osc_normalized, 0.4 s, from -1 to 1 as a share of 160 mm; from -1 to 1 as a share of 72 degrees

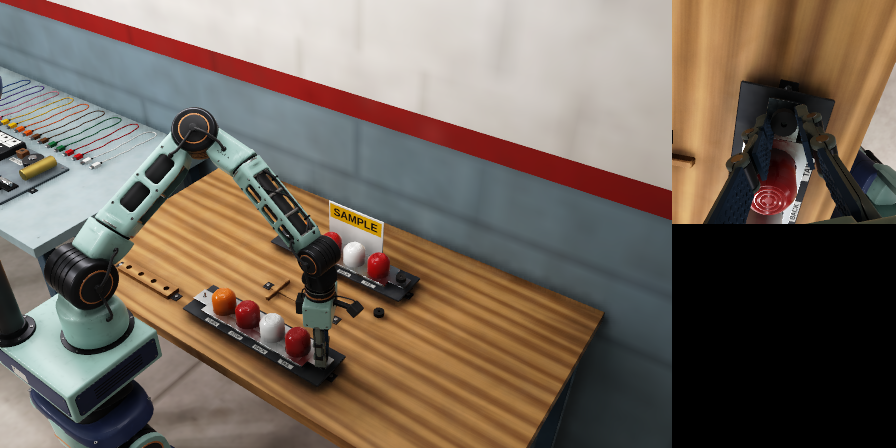R 341 -351 67, 0 0 -100, -89 -46 0, 27. Base. Camera -475 -1001 1190, 65 48 -59, 59 -81 -1

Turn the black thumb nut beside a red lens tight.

[0.000, 0.003, 0.000, -0.003, -0.005, -0.010, 0.46, 0.000, 0.000, 0.000]
